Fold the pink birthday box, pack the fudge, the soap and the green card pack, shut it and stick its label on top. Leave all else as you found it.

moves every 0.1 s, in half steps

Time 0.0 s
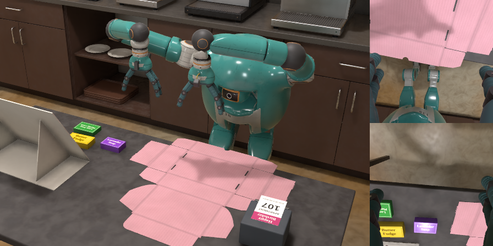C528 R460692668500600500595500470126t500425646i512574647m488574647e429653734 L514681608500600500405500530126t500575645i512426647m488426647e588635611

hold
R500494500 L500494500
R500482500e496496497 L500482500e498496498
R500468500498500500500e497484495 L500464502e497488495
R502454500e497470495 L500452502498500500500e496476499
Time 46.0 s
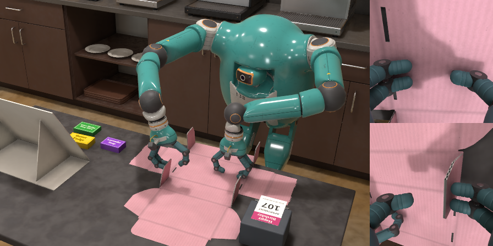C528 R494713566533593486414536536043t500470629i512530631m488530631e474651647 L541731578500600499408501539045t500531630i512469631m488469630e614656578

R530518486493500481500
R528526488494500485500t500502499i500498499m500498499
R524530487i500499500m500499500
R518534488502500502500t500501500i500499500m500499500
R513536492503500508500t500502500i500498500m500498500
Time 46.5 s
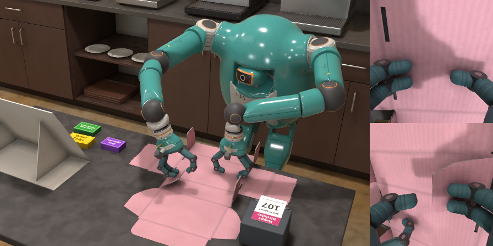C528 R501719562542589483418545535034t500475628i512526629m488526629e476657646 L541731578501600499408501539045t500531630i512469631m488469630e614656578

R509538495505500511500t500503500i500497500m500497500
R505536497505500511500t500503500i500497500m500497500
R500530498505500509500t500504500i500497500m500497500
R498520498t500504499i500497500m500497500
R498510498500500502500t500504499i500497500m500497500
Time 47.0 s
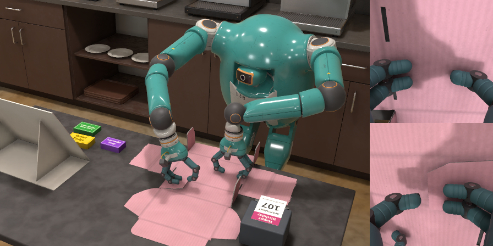C528 R502726562534593486415537536024t500480628i512521628m488520628e481659643 L541731578500600499408501539045t500531630i512469631m488469630e614656578

R496488499498500498500t500504498i500497500m500497500
R492462503497500492500t500504499i500496500m500496500
R483440504t500504499i500496500m500496500
R477434507t500504500i500497500m500497500
R474438513502500500500t500498501i500501501m500501501
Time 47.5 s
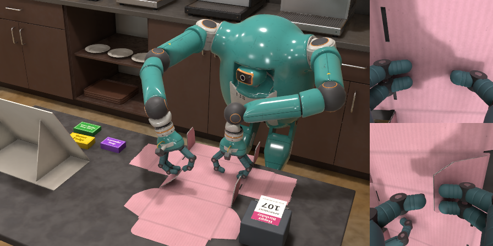C528 R499715563537592484416540536013t500486626i512516628m488516628e475653646 L541731578500600499408501539045t500531630i512469631m488469630e614656578

R469444520503500505500t500489503i500509502m500509502 Lm500498503
R458456539505500509500t500484503i500513502m500514502
R447468559505500511500t500487503i500511502
R441484577506500513500m500507501e441460561
R440498585508500515500e444466567
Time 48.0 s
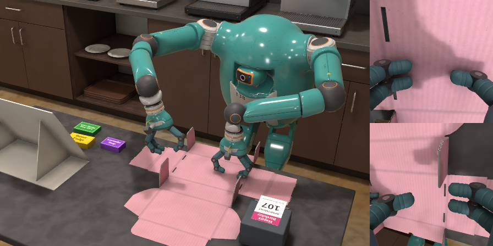C528 R487704577528595487412531537042t500470630i512528631m488529630e463643658 L541731578501600499408501539045t500531630i512469631m488469630e614656578

R442508585508500513500
R440518585507500511500t500500499
R438524582505500509500
R441532581505500507500
R448532570505498507500
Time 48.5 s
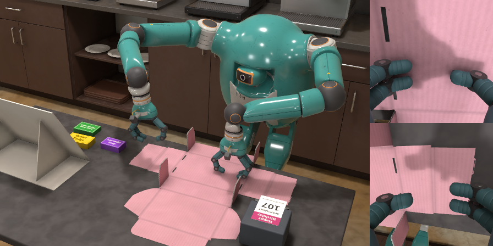C528 R471709600518598492410520539043t500469629i512529631m488530631e451640677 L541731578501600499408501539045t500531630i512469631m488469631e614656578

R460524553503498505500
R478514529502500502500
R491506509
R498502498
hold
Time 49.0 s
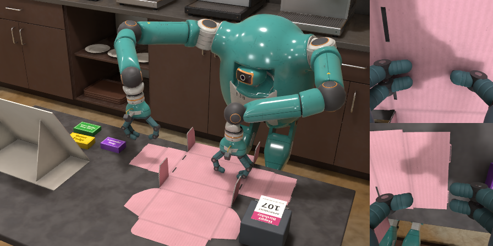C528 R465712608516599493409517538043t500469629i512529631m488530631e448640684 L541731578501600499408501539045t500531630i512470631m488470631e614656578

hold
hold
R494522499502500502500
R490544501503500505500
R492558503
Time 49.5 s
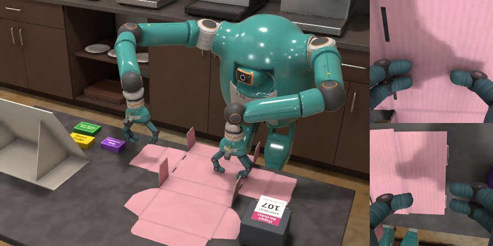C528 R464718608514599495409515539043t500469629i512529631m488530631e448642683 L541731578501600499408501539045t500531630i512470631m488469631e614656578

R496556501502500502500e501518494
R496546499500500502500e501514494
R498534498e503508492
R500524498e503506494
R500518498e501508496
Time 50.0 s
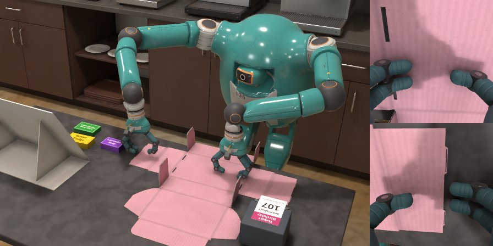C528 R464728608513599495409514539043t500469629i512529631m488530631e449646681 L541731578501600499408501539045t500531630i512470631m488469631e614656579

R502516500 Lm500497502
R503512496
R507508495
R511508493
R515506492
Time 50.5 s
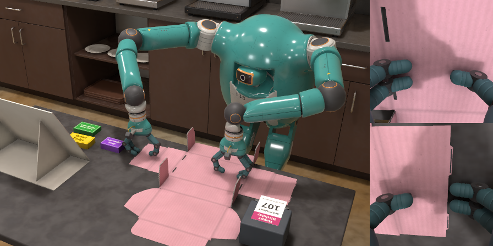C528 R465729608512599494409513539044t500469629i512529630m488530630e449647680 L541731578500600499408501539045t500531630i512469631m488469630e614656578

R515506492
R515506492i500501501 Li500500501
R517506492
R515502492
R513496494i500496500m500496500
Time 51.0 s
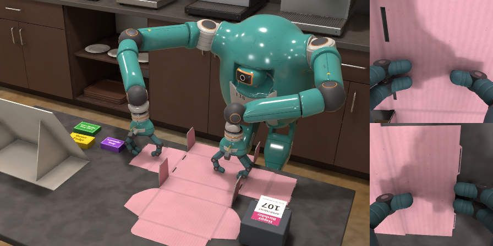C528 R467728607512599495409513539048t500469629i512535631m488534631e449647679 L541731578501600499408501539045t500531630i512469631m488469630e614656578

R511490493i500494500 Lm500498503
R511482493i500493499m500493499
R513472492i500492498m500492498 Li500501500
R517468490i500490498m500491498
R522464489m500490497
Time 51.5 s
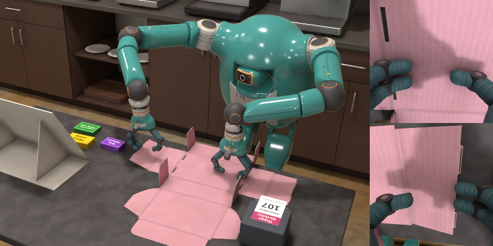C528 R468722606512599495409513539049t500469629i512535632m488535632e449644679 L541731578501600499408501539045t500531630i512469630m488469630e614656578

R528462488499498494500i500488497m500489497
R537462483495498489500i500488497m500488497
R543466480494498485500i500487497m500488497
R550474476494498483500i500488497
R554484475493498481500m500491498 Lm500499503
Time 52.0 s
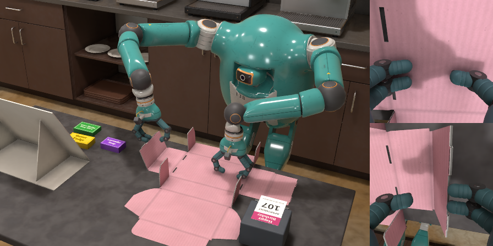C528 R477711603521597491410523538038t500469629i512525627m488524627e450641679 L541731578501600499408501539045t500531630i512470630m488469630e614656578

R552498477493500479500m500496500
R543510482493500481500t500498500i500501502m500502502 Lm500499503
R526526489489502490500i500504503m500506503 Lm500499503
R506540497488504500500i500507504m500509504e494506513 Li500499501
R494550503485506504500i500509504m500509504e491508521
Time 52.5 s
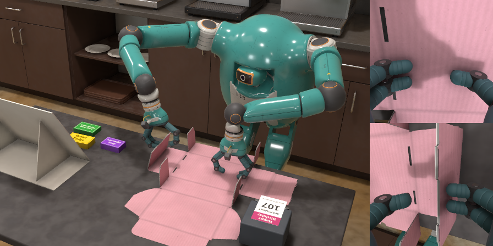C528 R484716600528594481413533537043t500467629i512526630m488527630e449644680 L541731578501600499408501539045t500531630i512470630m488469630e614656578

R494544501483506506500i500507502m500506501
R496542501i500506501 Lm500500503
R498534500i500504501m500502500
R500522498
hold
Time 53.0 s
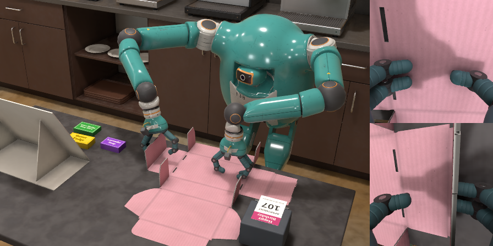C528 R483724600525593475413534537050t500467629i512534632m488534630e448647683 L541731578501600499408501539045t500531630i512470631m488469630e614656578

hold
Ri500499499m500498500
Ri500498499
R502508498 Li500498501
R502518498i500497499m500497500 Lm500501503
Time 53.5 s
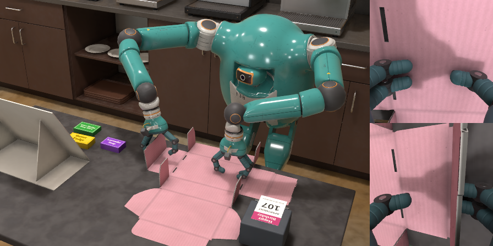C528 R483725600525593475413534537050t500467629i512534631m488534630e448647683 L541731578501600499408501539045t500531630i512470631m488469631e614656578

R503514496
R503496496m500497500
R505478495i500497500m500496500 Lt500504502
R509468493
R513464492i500496500m500496500
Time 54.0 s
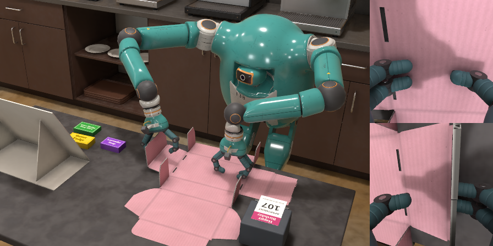C528 R484722600525593475413533537049t500467629i512533631m488533631e448647683 L541731578501600499408501539045t500531630i512470631m488469631e614656578

R518462488
R520462487
R524464487
R528466484m500495499
R535466483498498498500
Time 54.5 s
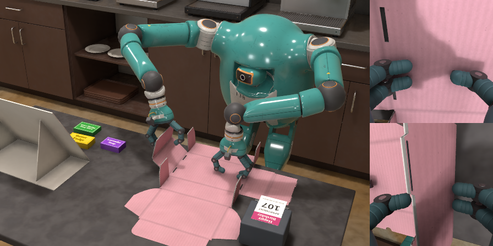C528 R489712598525593475413533537048t500467629i512532631m488532631e449643681 L541731578501600499408501539045t500532630i512470631m488469631e614656578

R539466481 Lt500503502m500501502
R543468480499500496500 Li500497501
R545472478499500496500e514486474
R545478478499500496500i500501500e516486470
R548484476i500502500 Lm500502502
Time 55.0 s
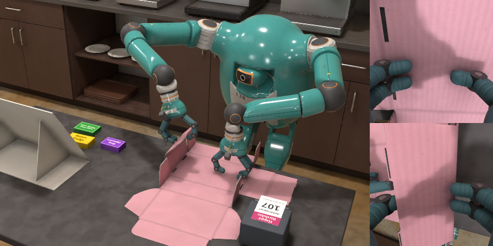C528 R501704593528592473414537536046t500467629i512530631m488530630e452639675 L541731578501600499408501539045t500532630i512470631m488469630e614656578

R548492476m500498500
R548502476m500499500
R550508476
R545514480
R537520483m500500501
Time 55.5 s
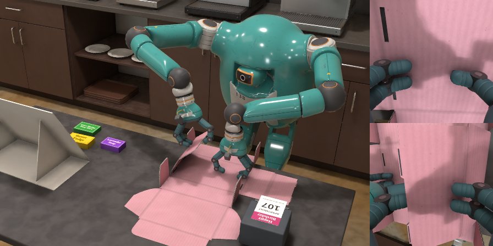C528 R514705587528592474414537536047t500467630i512531631m488531630e458640665 L541731578501600499408501539045t500532630i512469631m488469630e614656578

R515508492499500496500
R488486502497500494500
R460466515493500489500
R442458522494500485500 Li500498501
R429460529490502483500m500500499
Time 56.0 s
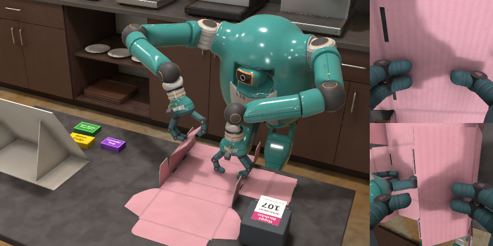C528 R506698590536588469418546534047t500467629i512531631m488531631e453640672 L541731578501600499408501539045t500532630i512469630m488469630e614656578

R421468532486506484500e460494589
R415476535480510485500m500501500
R410484536477512489500m500501500
R409500544475512491500
R415516549475514493500
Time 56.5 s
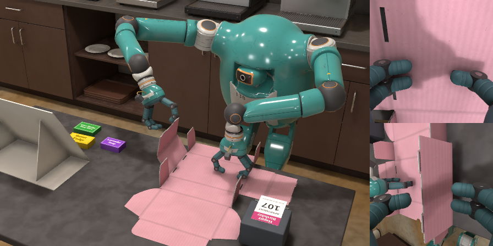C528 R483694601541575448427561531048t500467629i512531631m488531631e444640700 L541731578501600499408501539045t500532630i512469630m488469630e614656578

R425524548477516493500 Lm500503502
R440524540480514495500
R462516525488508498500 Lt500502502
R485508510
R496504499
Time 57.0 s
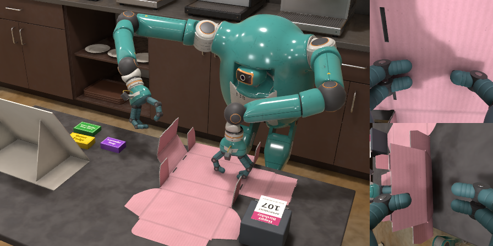C528 R472698608538567436431566529048t500467629i512531631m488531631e443640717 L541731578501600499408501539045t500532630i512469630m488469630e614656578

hold
hold
hold
R521486493511494506500
R544474488524488513500
R563476478534484521500e503482418
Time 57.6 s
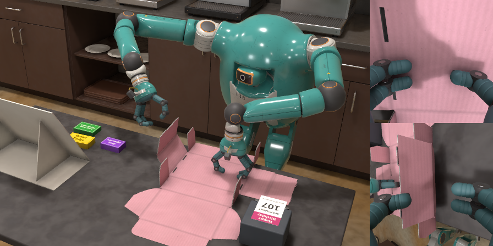C528 R478694607537576447425558532048t500467629i512531631m488532631e443639712 L541731578501600499408501539045t500531630i512469631m488469630e614656578

R570490475537484521500
R558512476534488519500
R541538481524492513500
R517554490513496506500
R496560499504498501500 Li500499501
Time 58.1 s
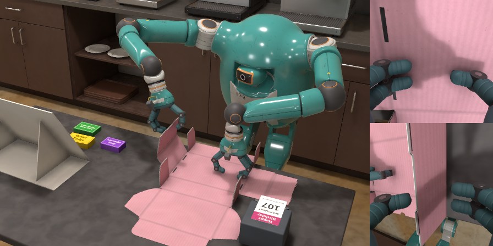C528 R490702603530590469416541536048t500467629i512531631m488532631e446640690 L541731578501600499408501540045t500531630i512469631m488469631e614656579

R479552509
R468536514
R460524515
R457522516
R457524516
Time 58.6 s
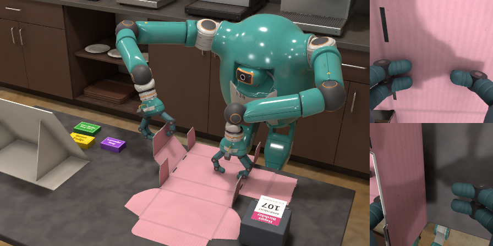C528 R480711607530590468416541536048t500467629i512531631m488532631e444643695 L541731578501600499408501540045t500531630i512469631m488469631e614656579

R462528515
R468528512e499502510
R476524511
R497504520497502506500
R517488535494504513500
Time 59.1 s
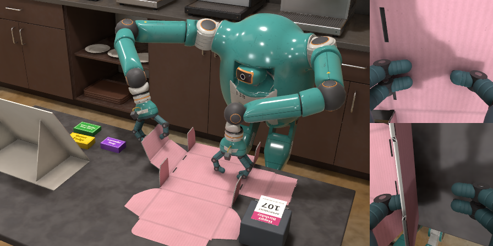C528 R475715612527590467415539536048t500467629i512531631m488532631e444643700 L541731578501600499408501540045t500531630i512469631m488469631e614655579

R534468547489506519500
R545460557489506525500
R554458564489506533500
R560464561493506539500t500504500i500496500m500496500
R566482533498504544500i500495500m500495500
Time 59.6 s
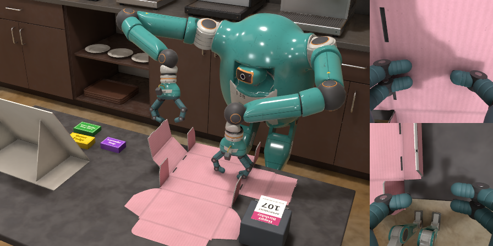C528 R489705628498591458409516539044t500469629i512530631m488530631e444636710 L541731578501600499408501540045t500531630i512469631m488469631e614655579

R570500504504500547500t500504500i500495500m500495500 Li500500502
R568508489508500545500t500503500i500499500m500499500e524578338
R564510487507500539500t500506499i500497499m500497499e546582341
R560514490507500535500t500500499i500499500m500499500e565540351 Li500500501
R554510489507500535500t500502499i500497499m500496499e581498364
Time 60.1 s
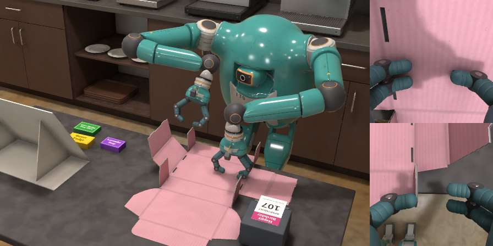C528 R506707626464586463410479538035t500474629i512526630m488526630e453649671 L541731578501600499408501539045t500532630i512469631m488470631e614656578

R540508491506500529500t500499501i500500501m500500501e572490399 Lm500502501
R519504495e539496453
R502504500501500504500e510500487
R496502499m500501500 Lm500501501
hold
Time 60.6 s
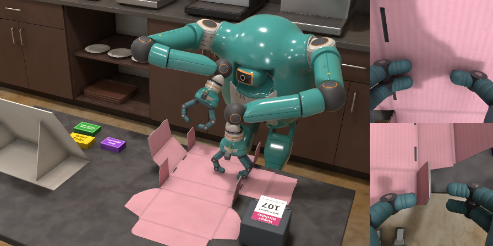C528 R509708626455582464413469538036t500473630i512526631m488526631e463647658 L541731578501600499408501540045t500532630i512469631m488470631e614656578

R497506495501500496500
R491518493497498490500e485486520
R489528488494498483500t500505500i500495500m500495500e473488533
R490534483491498475500e463506547
R493536481488500470500i500495500m500495500e458520557
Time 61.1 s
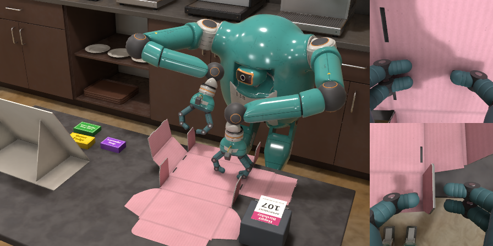C528 R508714623468586460409484538028t500477630i512522631m488522631e458647664 L541731578500600499408501539045t500532630i512469630m488470630e614656578

R494530485488500470500t500503500i500495500m500495500e462520559
R495518489489500476500i500495500m500495500e469510550 Lm500500502
R497508494494500487500t500502500i500495500m500495500e484506528
Rt500503500i500494500m500495500
R500500498t500504500i500495500m500495500
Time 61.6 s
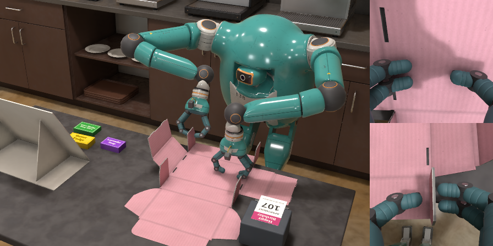C528 R507717621480587454408499539017t500481630i512514631m488515631e452650674 L541731578500600499408501539045t500531630i512469631m488470630e614656578

Rt500504500i500494500m500495500
Rt500504500i500494500m500495500
Rt500504500i500494500m500495500
Rt500505500i500494500m500495500
Rt500505500m500495500
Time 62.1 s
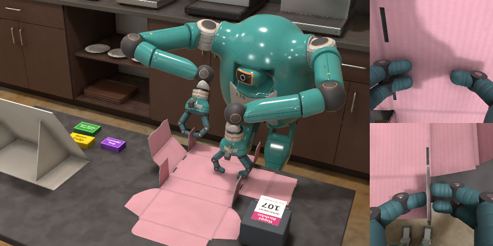C528 R508717621480587454408499539003t500487630i512506631m488508631e452650674 L541731578500600499408501539045t500531630i512469631m488470630e614656578

Rt500505499i500497499m500496499
R499502494508500501500t500502498i500497498m500499499
R498500486522500505500t500506495i500493496m500495497
R497496477534500505500t500511492i500489493m500492494
R496494469544502500500t500512492i500489493m500491494 Lm500499502
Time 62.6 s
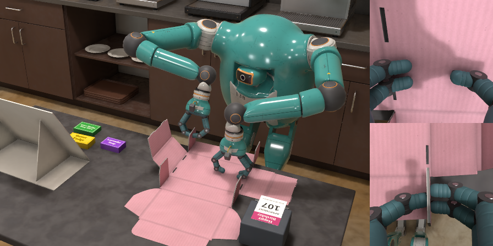C528 R508717619478593471408490538000t500490629i512505630m488505629e454647669 L541731578500600499408501539045t500532630i512469631m488470630e614656578

R490494466549504493500t500512492i500488493m500491495
R488496466551504485500
R486498466549504480500
R485502464549506480500i500489494m500490494
R483508461547506480500
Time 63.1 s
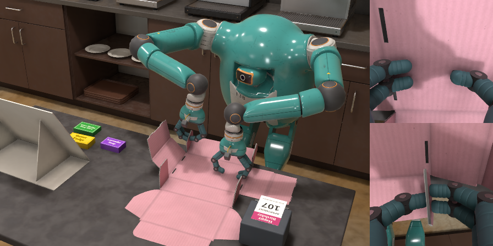C528 R505715612492598516407487535000t500490629i512504630m488505630e461646659 L541731578500600499408501539045t500532630i512469631m488470630e614656578

R482514457543504480500
R482524457533504482500 Lm500498502
R482534455518502488500 Lt500501502
R480542455505500495500
R481542459 Li500500501
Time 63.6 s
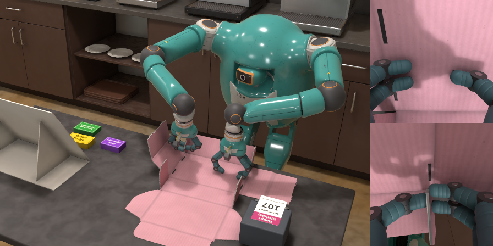C528 R501720603504593536406491533000t500490628i512503630m488506630e471653650 L541731578500600500408500540045t500532630i512469630m488470630e614656578

R487530474492502501500 Lm500497502
R497504494479500507500t500510494i500493496m500487492
R504478513466498515500t500508496i500495498m500491496
R511468526457496520500t500508496i500495497 Lt500502502m500497502
R514474530457496518500t500508496i500495497m500493496e455456548
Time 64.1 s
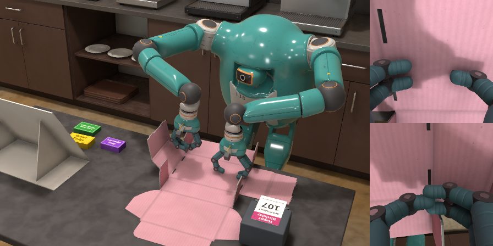C528 R502718604492599509407489534000t500495626i512499627m488500629e465649656 L541731578500600499408500540045t500531630i512469630m488470630e614656578

R512480528460496515500i500495497m500494496
R511486524470498512500t500506497i500497498m500496497 Li500501501
Rt500498500i500506500m500505499
R502498502t500487503i500513502m500516502 Lm500497502
Rt500484504i500517502m500519501
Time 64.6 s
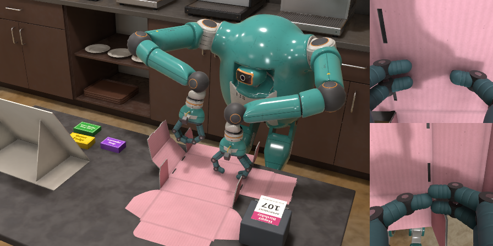C528 R503715607485599492407489535003t500489628i512507629m488510630e459644662 L541731578500600499408500540045t500531630i512469630m488470630e614656578

R500500500500498500500t500485504i500516503m500516502 Lt500503502
Ri500511501m500512500
Rt500496500i500506501
Rt500499499m500505499
Lm500496503
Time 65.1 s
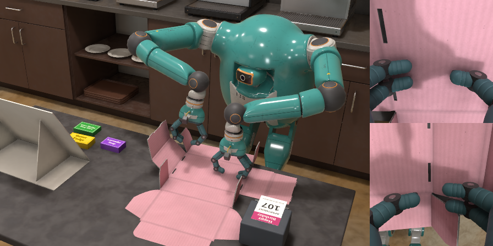C528 R503715607485598491407489534029t500478630i512521631m488525630e459644662 L541731578500600499408500540045t500531630i512469630m488470630e614656578

Rm500501500
R500494500503502505500t500496500i500505500m500504500
R499476504508504517500m500504500
R498460502510506528500
R493452491514506532500t500498500m500501500
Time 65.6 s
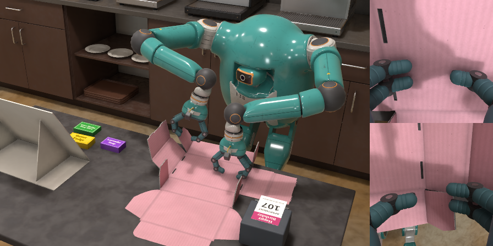C528 R503709608471596498410474536037t500474630i512525631m488529630e463641658 L541731578500600499408501540045t500531630i512469631m488470630e614656578

R482456467519506527500m500498500 Lt500503502
R469472433519508511500m500497500
R458488407516508498500
R451498398511504493500 Lt500503502m500495503
R451504398505502495500
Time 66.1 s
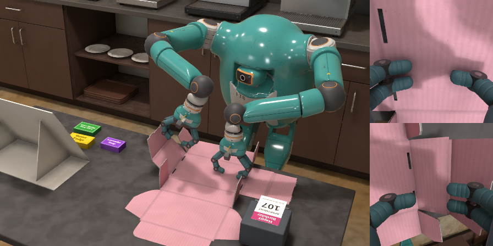C528 R494704590466593513414464536036t500473630i512526631m488526630e477640646 L541731578500600499408501540045t500531630i512470631m488470630e614656578

R451512398497500494500
R454516405493498495500
R462516420492498497500
R473512444494498497500
R486506472
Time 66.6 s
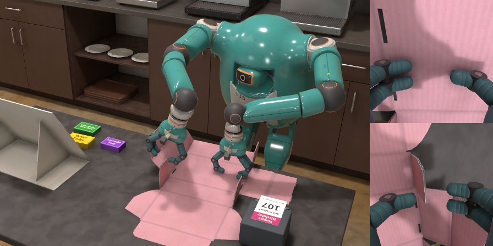C528 R484707569471595511412470537036t500473630i512526631m488526630e494646636 L541731578500600499408501540045t500531630i512470631m488470630e614656578

Lm500494503
Lt500504502
hold
R503502506498498502500
R513498526495498505500
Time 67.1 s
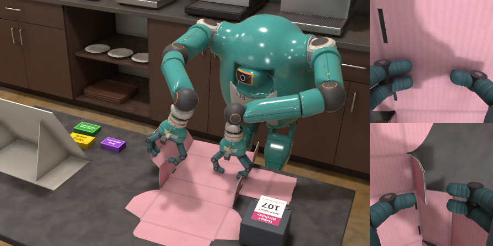C528 R484707569470595508412469536036t500473630i512526631m488526630e493646637 L541731578500600499408501540045t500532630i512470630m488470630e614656578

R518496543495496507500
R525494556493496507500
R531492567493494507500
R534490577491494509500
R536492590489494507500 Lm500493503
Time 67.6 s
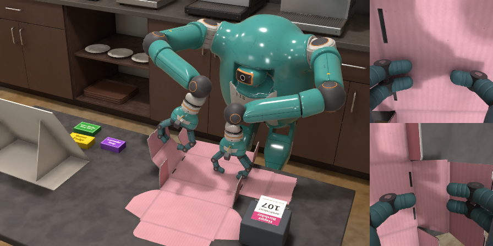C528 R492704587462592498413465535036t500473630i512526631m488526630e475639647 L541731578500600499408501540045t500532630i512470631m488470630e614656578

R537496598486494502500e447476549
R535504602481498493500e441480561
R528512605478500487500
R526514606476500483500
R525516600476500483500
